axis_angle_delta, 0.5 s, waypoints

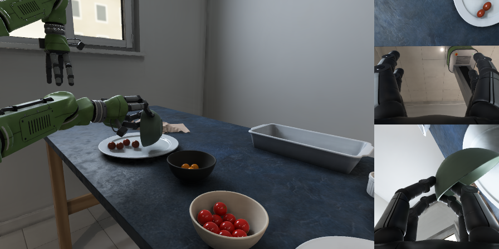R 681 176 1046, 99 6 -14, -15 52 -84, 0, tips 19 -6 145, 18 7 146, -18 10 145, -18 -4 145. L 503 448 1134, -2 -2 -100, -3 -100 2, 126, tips 18 74 147, 18 -74 147, -18 -74 147, -18 74 147. Camera 299 -437 1189, 65 72 -24, 75 -67 3

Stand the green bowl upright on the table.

right position: 0.7 -9.3 0.2; rotation: 0.85 0.09 -0.53 30.4; gripper: 0.0; thumb: -0.1 1.9 -1.1; index: 0.2 -3.4 -2.4; middle: 0.2 -2.8 -1.7; ring: 0.2 2.5 -1.4
left position: 0.0 0.0 0.0
